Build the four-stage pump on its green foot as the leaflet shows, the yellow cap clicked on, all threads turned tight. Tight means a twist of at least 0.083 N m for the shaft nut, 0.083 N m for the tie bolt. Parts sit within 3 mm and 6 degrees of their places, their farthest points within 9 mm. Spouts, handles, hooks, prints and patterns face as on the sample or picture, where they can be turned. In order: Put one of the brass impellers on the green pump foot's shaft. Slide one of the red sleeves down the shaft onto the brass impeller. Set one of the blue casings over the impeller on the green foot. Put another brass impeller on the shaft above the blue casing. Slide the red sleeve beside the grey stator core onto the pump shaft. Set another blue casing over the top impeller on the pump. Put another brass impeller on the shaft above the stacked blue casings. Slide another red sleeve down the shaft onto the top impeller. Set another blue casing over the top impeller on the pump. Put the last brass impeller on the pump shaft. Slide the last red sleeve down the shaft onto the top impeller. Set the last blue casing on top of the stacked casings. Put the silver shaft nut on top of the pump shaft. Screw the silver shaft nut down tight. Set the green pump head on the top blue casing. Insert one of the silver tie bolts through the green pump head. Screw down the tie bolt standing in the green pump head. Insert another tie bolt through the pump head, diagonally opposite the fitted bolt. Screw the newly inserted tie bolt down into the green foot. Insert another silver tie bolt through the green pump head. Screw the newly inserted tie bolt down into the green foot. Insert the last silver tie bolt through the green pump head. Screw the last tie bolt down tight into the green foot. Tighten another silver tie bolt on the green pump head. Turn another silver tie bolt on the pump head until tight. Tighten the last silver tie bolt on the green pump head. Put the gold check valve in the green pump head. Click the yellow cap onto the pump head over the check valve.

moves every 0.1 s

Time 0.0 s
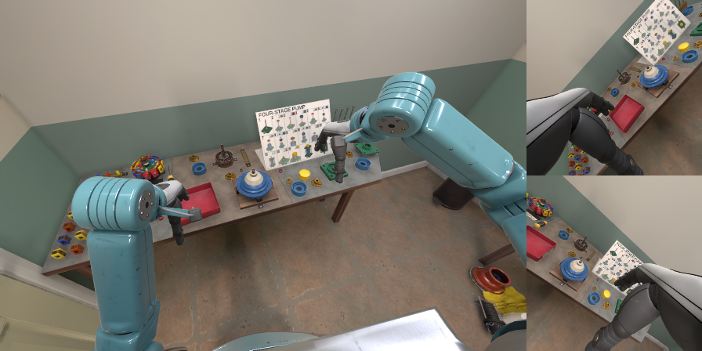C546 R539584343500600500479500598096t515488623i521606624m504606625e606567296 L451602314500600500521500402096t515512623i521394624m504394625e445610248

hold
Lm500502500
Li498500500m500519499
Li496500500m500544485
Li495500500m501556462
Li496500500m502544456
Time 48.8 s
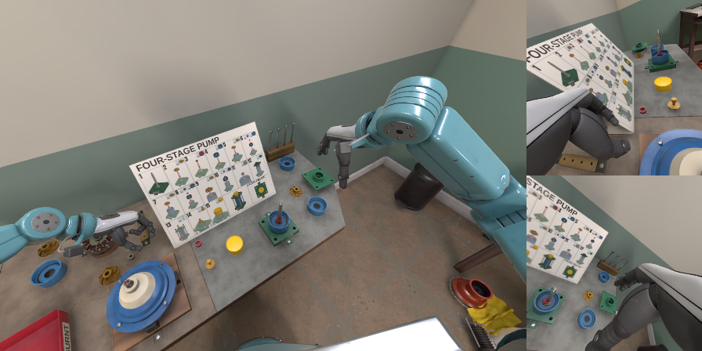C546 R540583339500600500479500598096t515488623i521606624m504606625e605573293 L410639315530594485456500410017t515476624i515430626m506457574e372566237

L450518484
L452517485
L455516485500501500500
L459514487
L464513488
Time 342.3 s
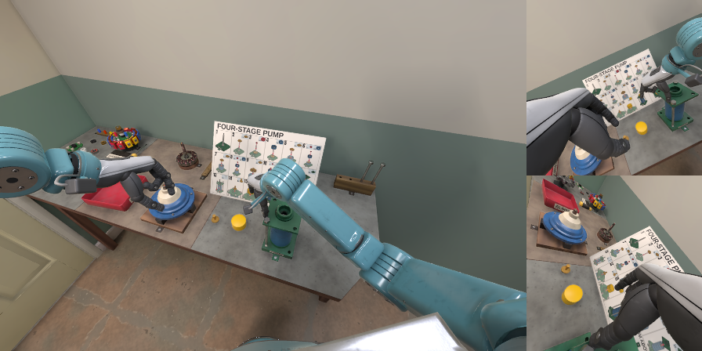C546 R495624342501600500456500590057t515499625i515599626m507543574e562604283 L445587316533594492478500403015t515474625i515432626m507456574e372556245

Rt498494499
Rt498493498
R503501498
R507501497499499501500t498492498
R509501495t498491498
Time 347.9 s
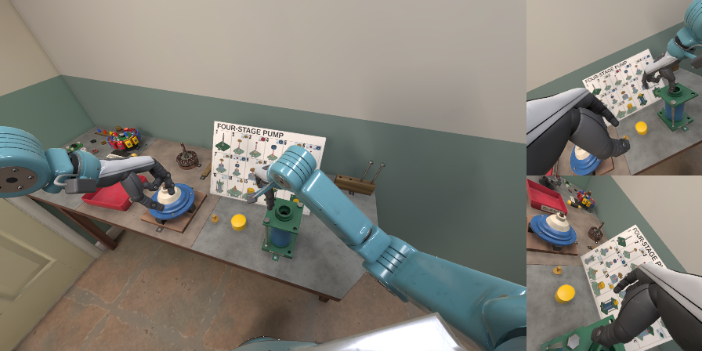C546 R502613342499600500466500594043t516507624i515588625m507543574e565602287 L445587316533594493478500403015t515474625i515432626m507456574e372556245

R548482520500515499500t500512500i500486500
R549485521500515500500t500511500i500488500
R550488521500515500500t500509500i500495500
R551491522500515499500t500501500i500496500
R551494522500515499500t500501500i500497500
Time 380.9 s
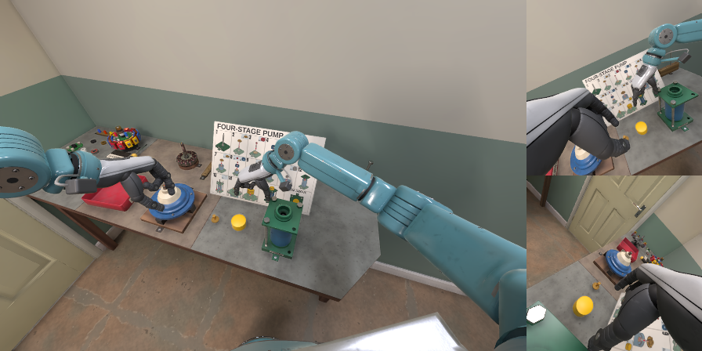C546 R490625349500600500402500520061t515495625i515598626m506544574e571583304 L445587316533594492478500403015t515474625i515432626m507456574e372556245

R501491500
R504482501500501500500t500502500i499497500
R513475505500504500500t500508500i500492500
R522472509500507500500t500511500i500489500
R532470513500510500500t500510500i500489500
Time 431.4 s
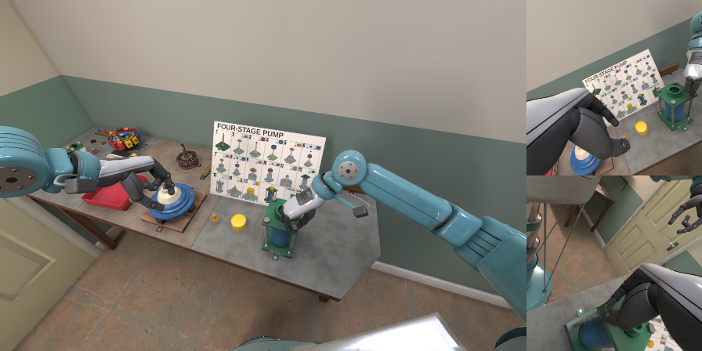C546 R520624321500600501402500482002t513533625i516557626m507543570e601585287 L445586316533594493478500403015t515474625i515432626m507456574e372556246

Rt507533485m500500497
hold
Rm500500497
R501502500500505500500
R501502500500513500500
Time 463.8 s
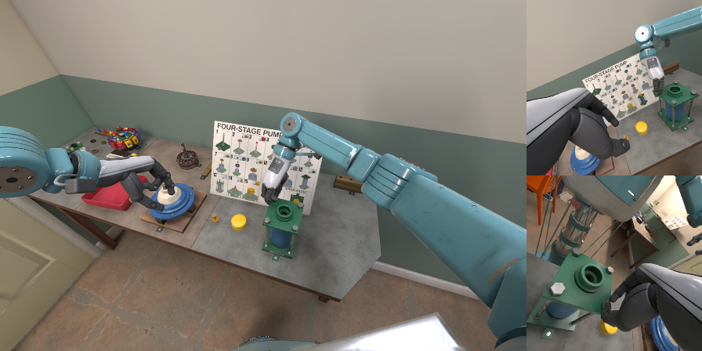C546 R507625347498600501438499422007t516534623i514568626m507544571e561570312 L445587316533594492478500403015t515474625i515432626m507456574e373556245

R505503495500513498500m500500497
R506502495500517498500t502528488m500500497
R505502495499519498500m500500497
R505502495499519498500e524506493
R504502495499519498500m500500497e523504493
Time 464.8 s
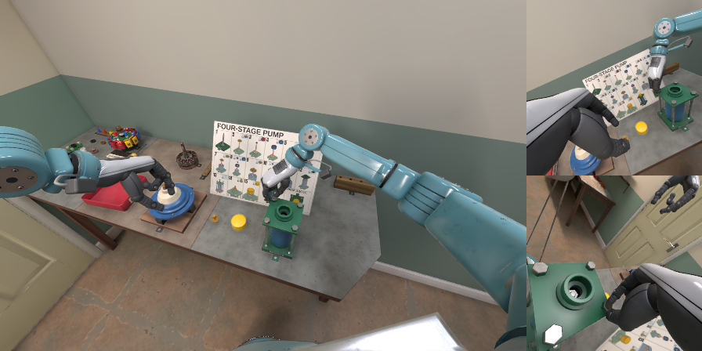C546 R507625347499600501403499476000t509539622i517560624m507544563e581576305 L445587316533594492478500403015t515474625i515432626m507456574e372556245

R502502495499520499500
R502502496499520499500t514528487i505475488
R502502496499520499500
R502502496500520499500t517527487i505476489
R502502496500520500500t513525489i505475488
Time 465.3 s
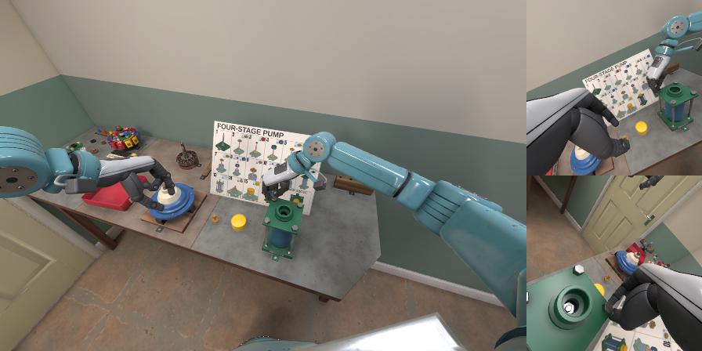C546 R507625347500600501401500511000t505541621i516558623m507545562e587578302 L445587316533594492478500403015t515474625i515432626m507456574e372556245

R503501496499516500500
R503501496499511500500
R503501497499508500500
R503502497500507500500
R504501497500508499500t512513494i504476488
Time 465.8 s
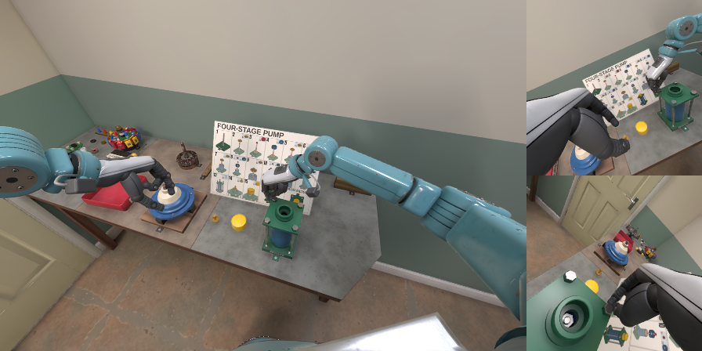C546 R507625347500600501405499530000t506553617i517556623m507545562e590579300 L445587316533594492478500403015t515474625i515432626m507456574e373556245

R505501496499508499500
R505501496499511500500
R505501496499516500500
R505501496500520499500
R505501496500521499500
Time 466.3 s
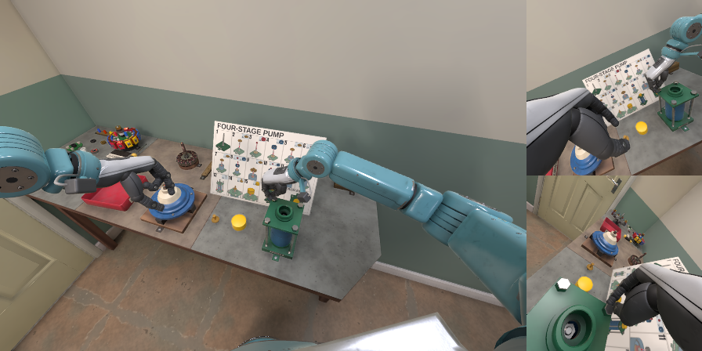C546 R507625347500600500412500548000t505554617i518555623m507546562e590581298 L445587316533594492478500403015t515474625i515432626m507456574e373556245

R505501496499521500500
R506501496499520500500
R506501496500520499500
R506501496500521499500e497506497
R506501496500521499500
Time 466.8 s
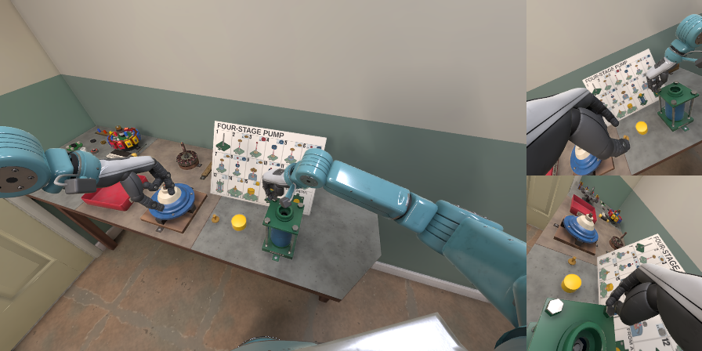C546 R507625346500600500437499578000t509558615i519554623m507546562e588585296 L445587316533594492478500403015t515474625i515432626m507456574e373556245

R507501497500521499500t508506497
R507501498499517499500
R507501498499512499500
R508501498500509499500
R508501497500508500500
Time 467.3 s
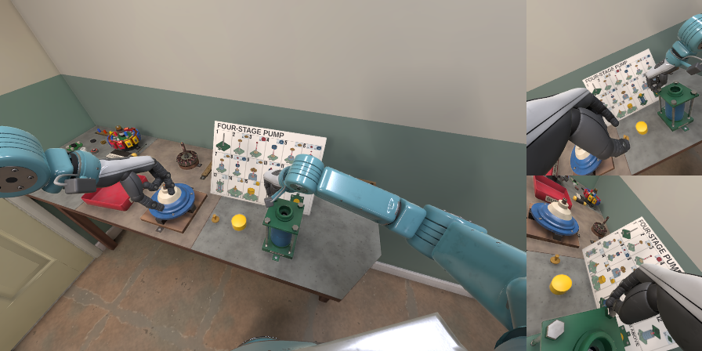C546 R506625346500600500458500591000t510558615i519554623m507546562e584588296 L445587316533594492478500403015t515474625i515432626m507456574e373556245

R508501497500508499500
R508501498499508499500
R508501498499508499500
R508501497500508499500
R509501497500508499500
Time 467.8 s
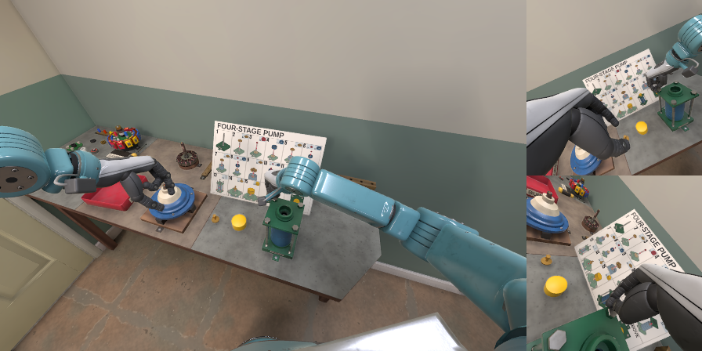C546 R506625346500600500470499595000t510558615i519554623m507546562e582590295 L445587316533594492478500403015t515474625i515432626m507456574e373556245

R509501497499508499500
R509501498499508499500
R509501497500508499500
R509501497500508499500
R509501497500508499500
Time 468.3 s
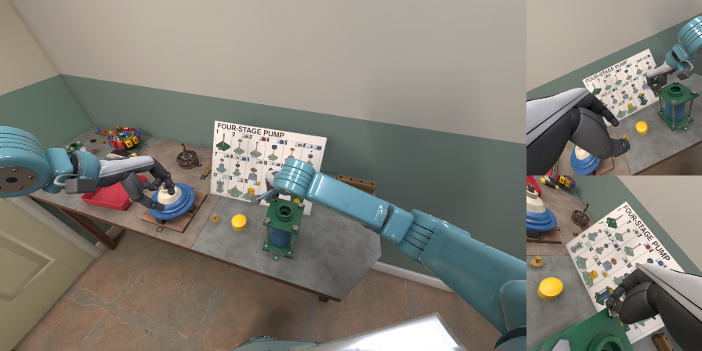C546 R506625346499600501481499598000t510558615i519553623m507546562e579591295 L445587316533594492478500403015t515474625i515432626m507456574e373556245

R509501497499508499500t508507497i502478488
R509501497499508499500
R509501497499508499500
R510501497500508499500
R502499499500498500500
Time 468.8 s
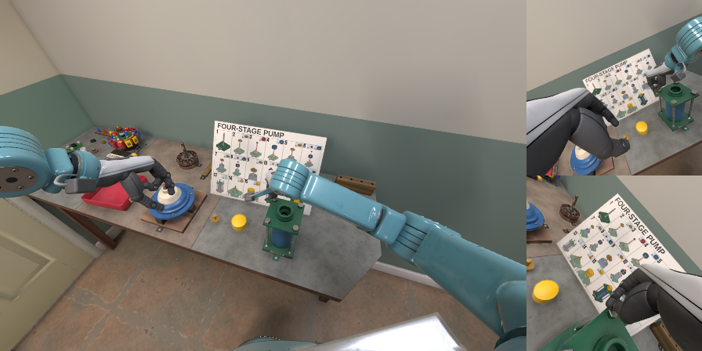C546 R506625346499600500492500600000t510558615i519553623m507546562e576592295 L446587316533594492478500403015t515474625i515432626m507456574e373556245

hold
Rt508509496i503480489
Ri502484492
hold
R500500500500500500500
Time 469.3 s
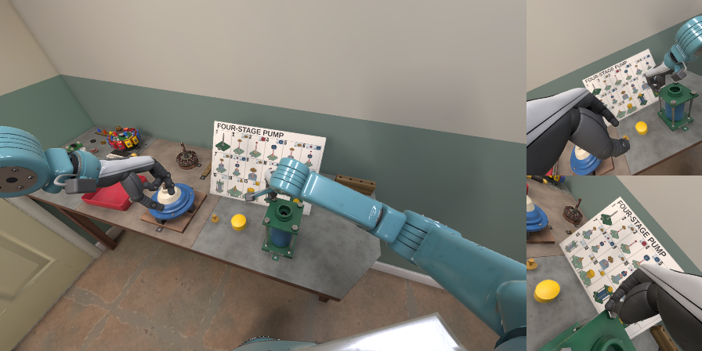C546 R505625347499600500488500599000t510556616i519546621m507546562e576592296 L445587316533594492478500403015t515474625i515432626m507456574e372556245

Rt508511495i502484491
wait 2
R500500500500500500500
hold
Rt508512494
Rt508512493i503487493
Rt507512493
R502500499t506503498i502496499m500498503
R503501498500501501500t503485504i500512505m499499504
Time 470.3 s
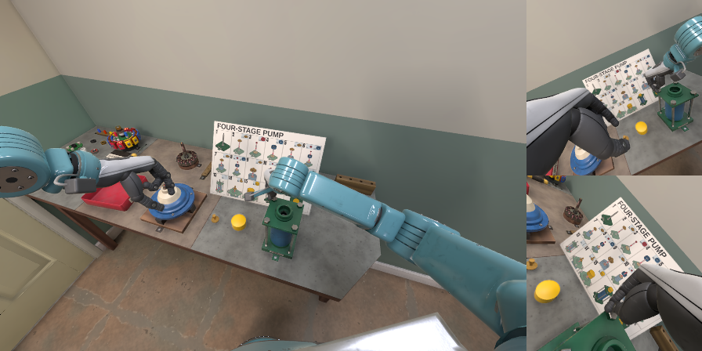C546 R505624347499600500487500599000t509555617i519543620m507546562e575592296 L445587316533594492478500403015t515474625i515432626m507456574e372556245

R503501498t501472506i500523507m499498510
Rt500470506i497523506m500499506
Ri498519505m500500506
Rt502472507i499508501m500500504
Rt503474507i499502500
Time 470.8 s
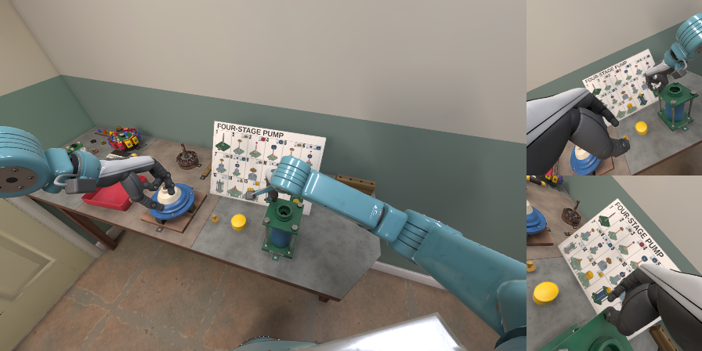C546 R505623347498600501488499599004t513537619i518567627m506544572e576592296 L445587316533594493478500403015t515474625i515432626m507456574e372556246

Rt503476505i498501499
Rt501496501m500500501
Rt501500501
Rt500504501
Rt501505501
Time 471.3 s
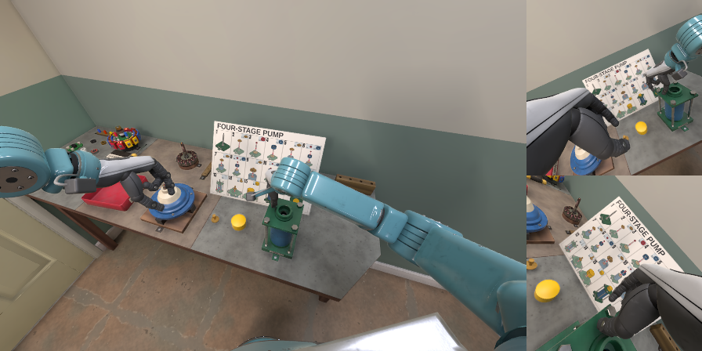C546 R505624347499600500488500599020t515520625i517568626m506544574e576592296 L445586316533594493478500403015t515474625i515432626m507456574e372556246

Rt501505501i499500500
R501502501t501506500
R504501500501500499500t501506500
R508501499501500498500t501507499
R506500498t500505499
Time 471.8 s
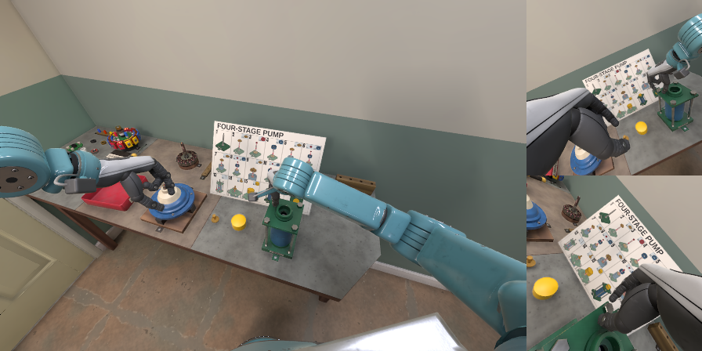C546 R508624346500600500488500599014t517527625i516568626m506544574e577592295 L445587316533594492478500403015t515474625i515432626m507456574e372556245

hold
R500500500
Rt499498500
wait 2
R499500501
R499499501499498500500
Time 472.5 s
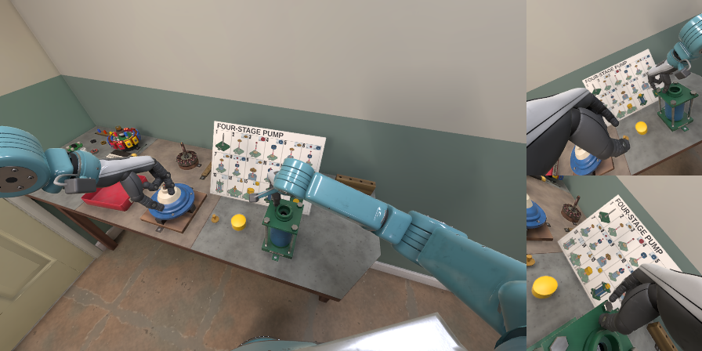C546 R508624346500600500488500599014t516526625i516568626m506544574e578592295 L445586316533594493478500403015t515474625i515432626m507456574e372556245

R499499501499489500500
R500500501500478500500
R500500500500466501500
R500500499500457501500
R500500500500452500500
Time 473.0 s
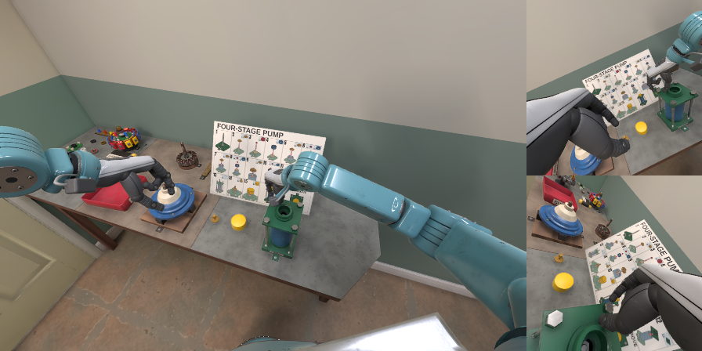C546 R507624346500600500445500584014t516526625i516568626m506544574e586587296 L445586316533594493478500403015t515474625i515432626m507456574e372556245

R500500500500451500500
R500499501499451501500
R500499501499453501500
R500499501500460501500
R500500500500470501500t500503500i500494500
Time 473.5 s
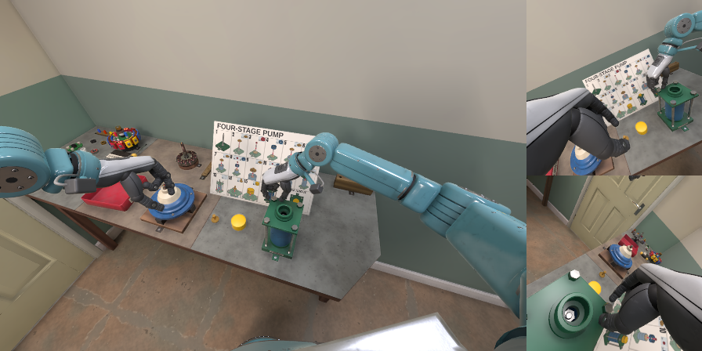C546 R507624346500600500401500516014t516526625i516568626m506544574e588578302 L445587316533594492478500402015t515474625i515432626m507456574e372556245

R499501499500483501500t500506500i500492500
R500502500i500491500
Rt500505500i501491500
R500502500t499505500i500494500
R500502500500500499500t499505500i500496499
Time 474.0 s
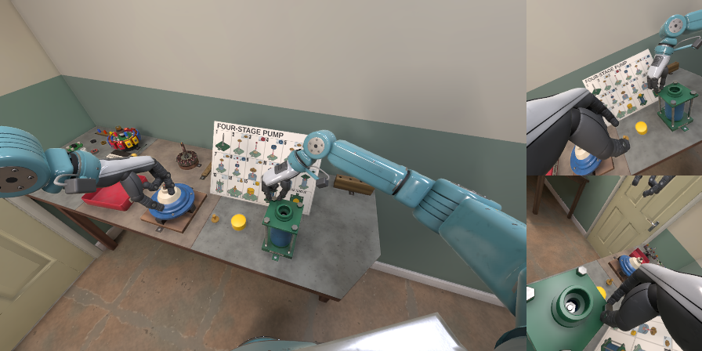C546 R507624346499600500400499501005t516532625i516560627m506544574e586577303 L445586316533594493478500403015t515474625i515432626m507456574e372556246

Rt500507498i502487496
Rt501519493i504475490m500500497
Rt503529487i507465483
Rt504532485i506463481m500500497
R501502498500504500500i503463480m500500497
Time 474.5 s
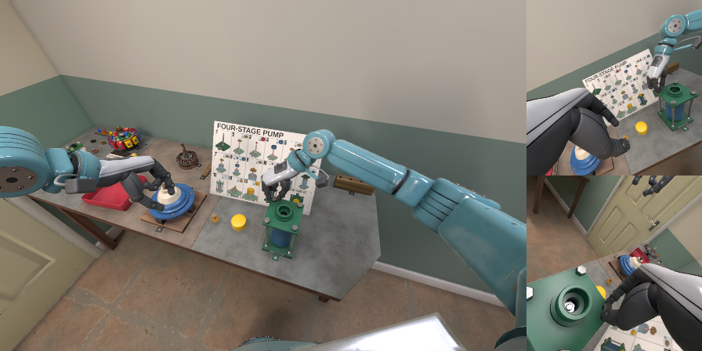C546 R507624346500600500400500501002t516533624i517558627m506544571e586577303 L445587316533594492478500403015t515474625i515432626m507456574e372556245

R501502499500512500500m500500497
R501502500500517500500i507464481m500500497
R501502500500519500500m500500497
R501502501500520500500
R501502501500520500500t509532486m500500497
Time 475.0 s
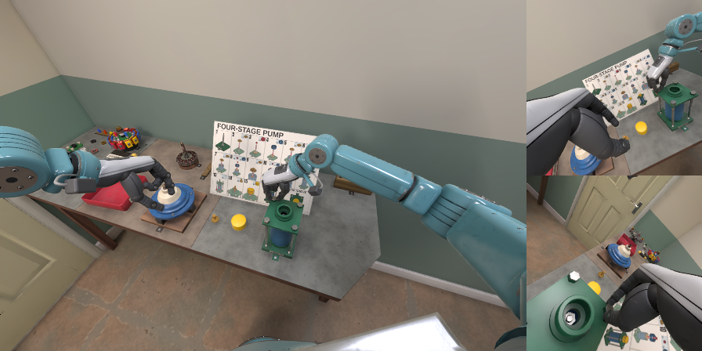C546 R507624346500600500404500528002t511533624i516557627m506544567e589579301 L445586316533594493478500403015t515474625i515432626m507456574e372556246

R502502501500520500500
R502502501500520499500t512532486m500500497
R502502502500520499500
R502502502500521500500t515532486m500501498
R503502502500518500500
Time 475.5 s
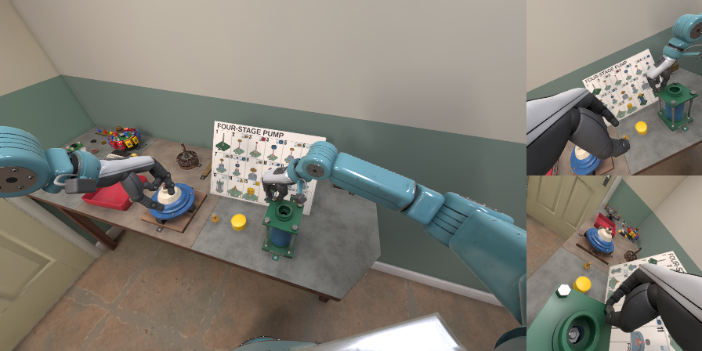C546 R507624346499600499419500559001t506534623i517556626m506544564e590582298 L445587316533594493478500403015t515474625i515432626m507456574e372556246

R503502502500513500500t518532485i506467482m500501499
R503502502500509499500
R501500500500498500500t521532485i506467483
hold
R501501501
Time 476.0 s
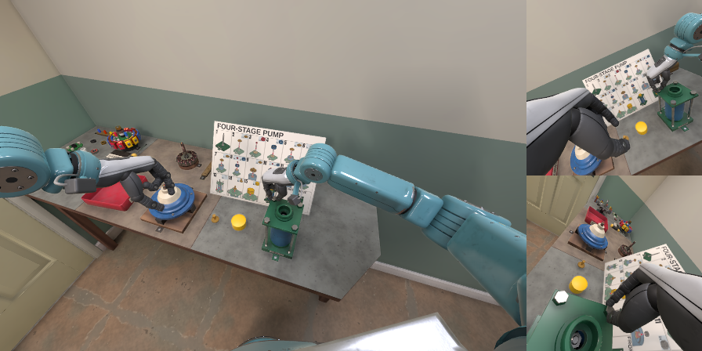C546 R506623346499600500423499564000t507538622i517554626m506545563e590582298 L445586316533594493478500403015t515474625i515432626m507456574e372556246

Rt511526489i506468482
hold
Ri506471483
R503505500t508517494i503483491m500499503
R503504500t507500500i500503498m500499506
Rt506489502i498515500m500498509
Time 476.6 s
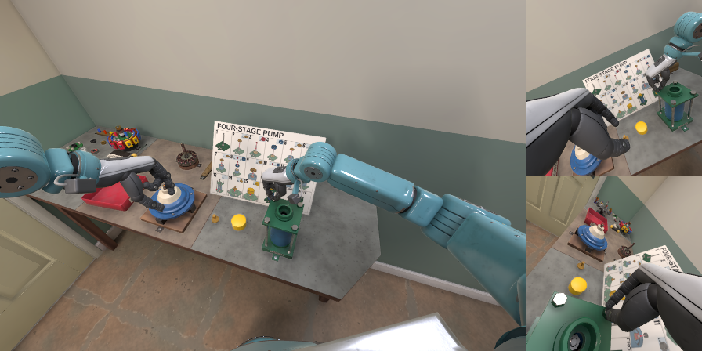C546 R506623346499600499424499564000t509538622i517552625m506544565e590582298 L445587316533594493478500403015t515474625i515432626m507456574e372556246

Rt507487502i498517500m500499505
R503506500500501499500t506485503i497517501m500500502
R504507500t503488502i499508501m500500502
R503503501500500499500t500497500i500501500
Rt499497500m500500502
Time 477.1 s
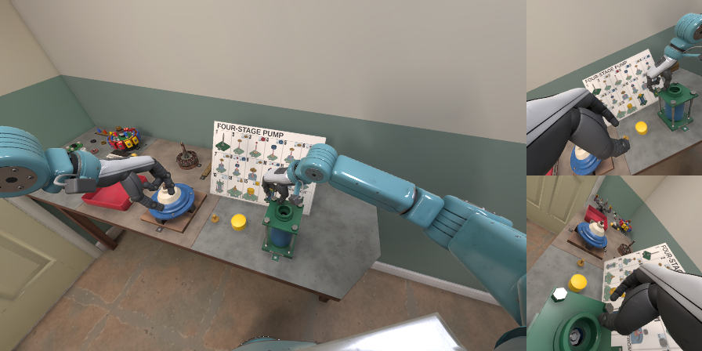C546 R508624346500600500424500565015t517527624i515570625m506543572e590582298 L445586316533594493478500403015t515474625i515432626m507456574e372556246

Rm500500502
Rt498497501
Rt497497501i500499500
R501502500501500500500
R501500500t497496501
R501499500501494500500t497496501
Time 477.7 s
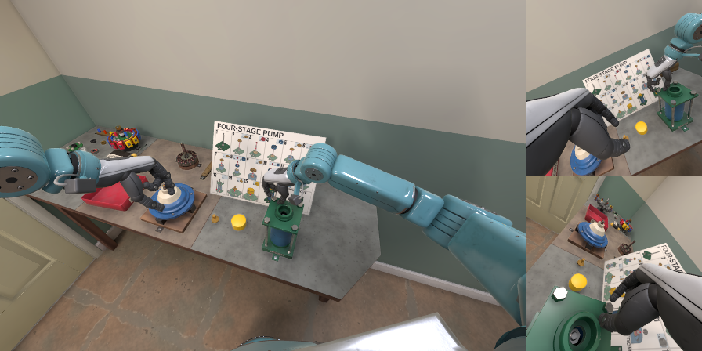C546 R508624346501600500424501565015t516526624i515568625m506543574e590582298 L445587316533594493478500403015t515474625i515432626m507456574e372556246

R500498500501484500500
R500499500500472500500t498499500
R500499501500462500500t500501499
R500499501500461501500t501502499
R499499501500467501500t502502499
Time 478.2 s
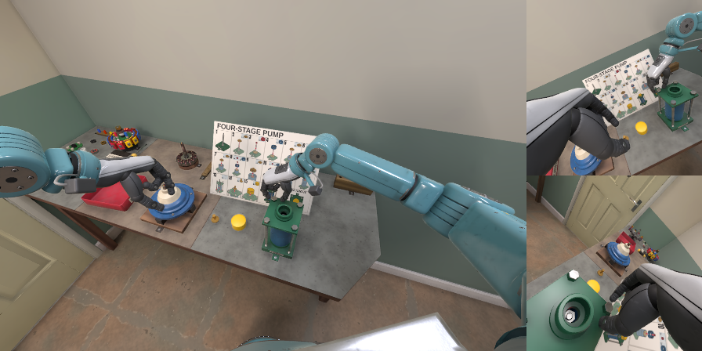C546 R508624346500600501402500520016t514524624i515568625m506543574e589577302 L445586316533594493478500402015t515474625i515432626m507456574e372556245

R500500500500479500500t501502500
R500500499500491500500
hold
hold
R500500500
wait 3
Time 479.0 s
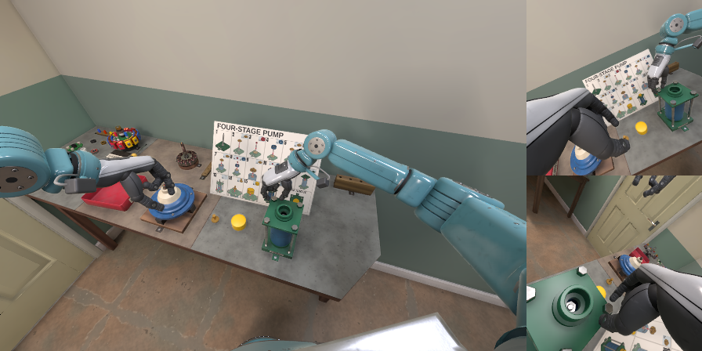C546 R508624346500600500400500501014t515526624i515568625m506543574e586577303 L445586316533594492478500403015t515474625i515432626m507456574e372556245

R499500501500500499500
Rt500503500i500498500
R500501500t500504500i500496500
R500502499t500504500
R500502500t500504500i500496500
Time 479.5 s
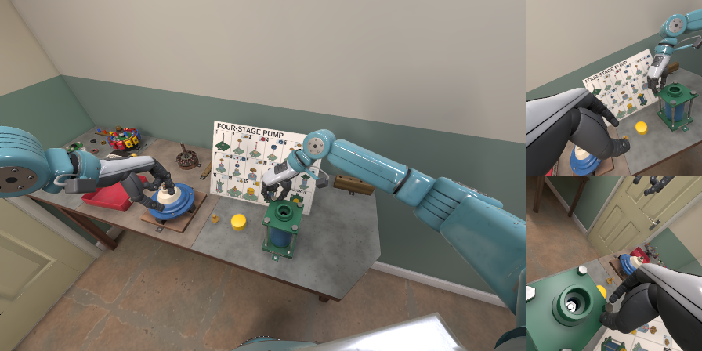C546 R507624346501600500400501501009t515530624i515565625m506543574e586577303 L445586316533594492478500403015t515474625i515432626m507456574e372556245

R500502500t500504500i500496500
Rt500504500i500496500
Rt500504500i500496500
Rt500505500i499500500
Rt500505500i500501500
Rt500507498i501493498
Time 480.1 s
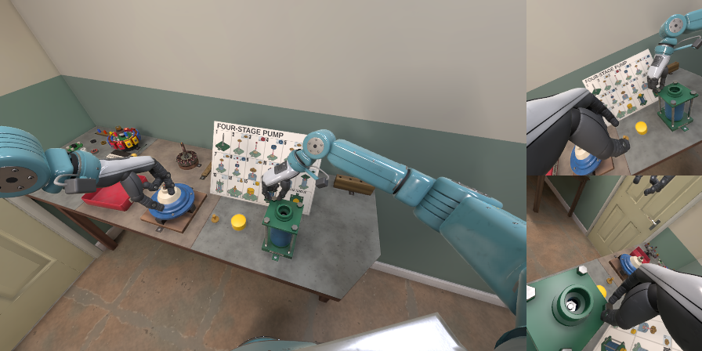C546 R508624346501600500400501501004t515534625i515563626m506543574e586577304 L445586316533594493478500403015t515474625i515432626m507456574e372556246

R500502500500504501500t501518493i503480493m500500498
R499502500500512501500t503528487i505470487m500500497
R500501500500517500500t504531485i506470485m500500497
R500501500500519500500m500500497
R500501500500519500500m500500497
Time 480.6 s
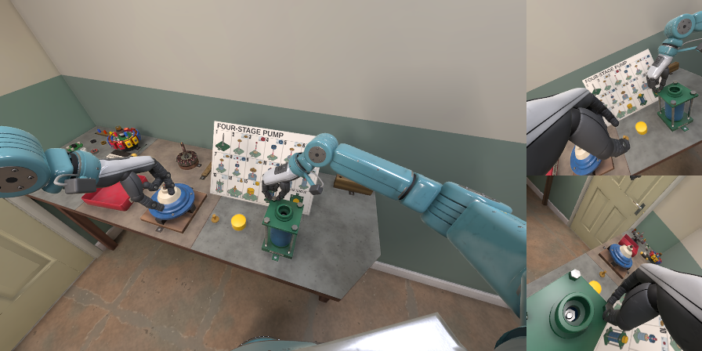C546 R507624346501600500403501525001t512535624i516559625m507543570e589578302 L445586316533594493478500403015t515474625i515432626m507456574e372556246

R500501500500519500500t507530486i505471486m500500497
R500501501500519501500m500500497
R501501501500519501500
R501501502500519500500t512531486m500500497
R501501502500519499500
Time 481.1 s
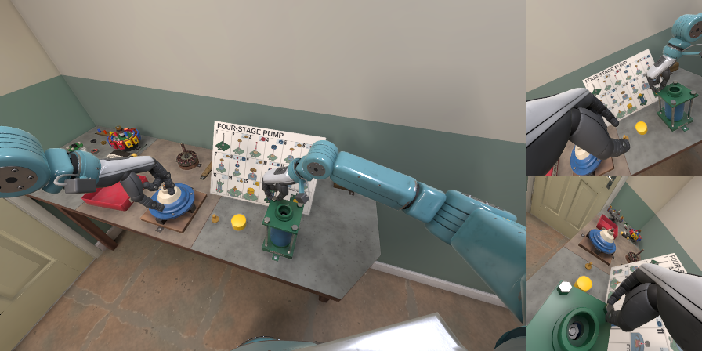C546 R507624346500600500417500556000t508536623i517558625m507543566e591580299 L445586316533594493478500403015t515474625i515432626m507456574e372556246

R501501502501516500500m500500497
R502501502501512500500t516531486m500501498
R503505500499508499500t509525489i504477488m500501498
R502506499499507499500
R502506498499506499500
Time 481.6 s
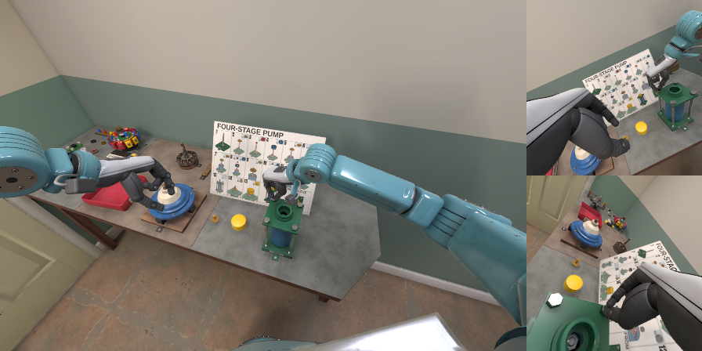C546 R507623347500600501429499570000t509540622i517553623m507544563e590582298 L445587316533594493478500403015t515474625i515432626m507456574e372556246

R502506498499506499500
R502506498499509499500
R502506498499514499500
R501506497499518499500
R501506496498519499500
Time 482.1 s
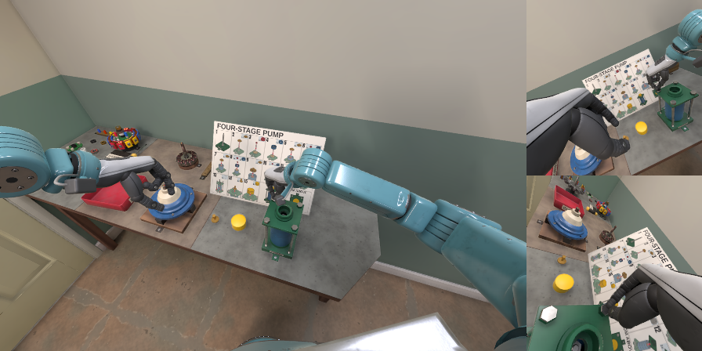C546 R507623347500600502444498583000t508544621i517551623m507544563e588585297 L445587316533594492478500403015t515474625i515432626m507456574e372556245

R500506496498518499500t510519491i504481490m500501500e490507499
R500506496498518499500t510515493i503485492e489507500
R500507495499518499500t508505498i502490496m500500501e487509499
R501507495499519499500t508500500i501495498m500500502e486510498
R501507495498518499500t507496502i500500501m500499503
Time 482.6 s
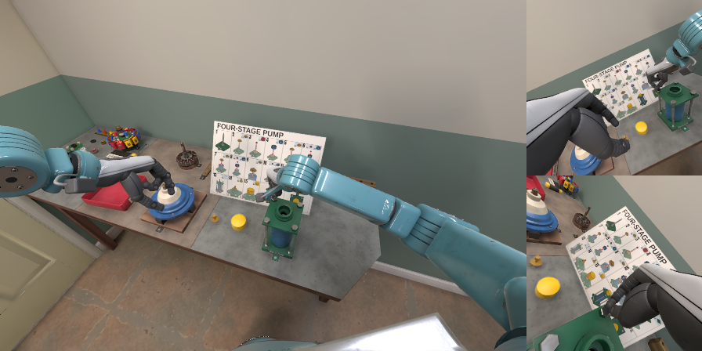C546 R507623347500600502479498598000t509547620i518551623m507545564e581588297 L445586316533594492478500403015t515474625i515432626m507456574e372556246

R500507495498511499500t507493503i499504501m500499504
Rt506494503i499503501m500499504
Rm500500504
R500500500500500500500
hold
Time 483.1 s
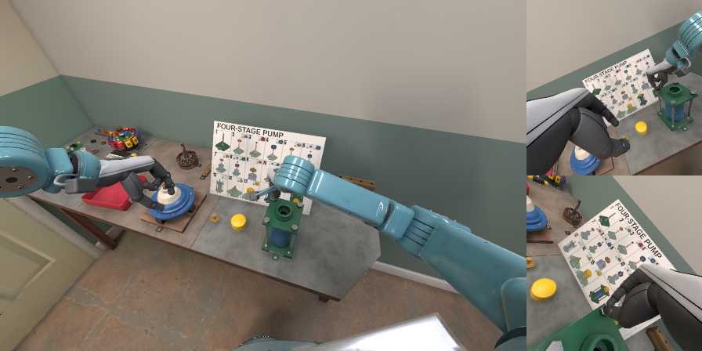C546 R507622347500600502486498599000t512543622i517555624m507544569e579589297 L445586316533594492478500403015t515474625i515432626m507456574e372556246

Rt505498501i500497499
Rt503502500i500495499
Rt503503499i501495498
Rt503504499i501494498m500500499
Rt503506498i501493497
Rt502500501i500499500m500500497
Rt501495502i499505502m499499505
Rt502497502i500502502
Rt502499502i500500502
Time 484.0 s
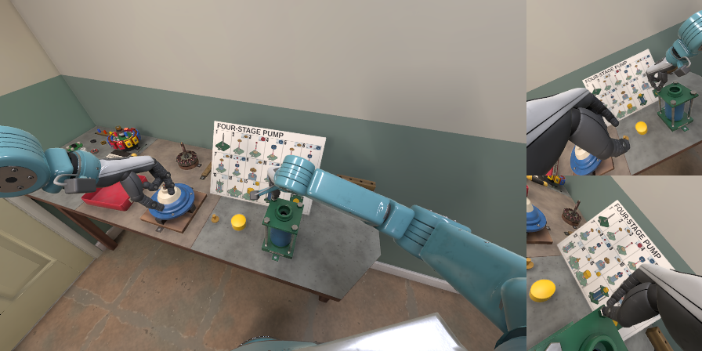C546 R507622347500600502486498599000t514542623i516556625m506543573e579589297 L445586316533594493478500403015t515474625i515432626m507456574e372556245

Ri500497501
R500500500500500500500t501500502i500495500
Rt502500500i501494498
Rt501503499i501492497m501500498
Ri501493498m501500497
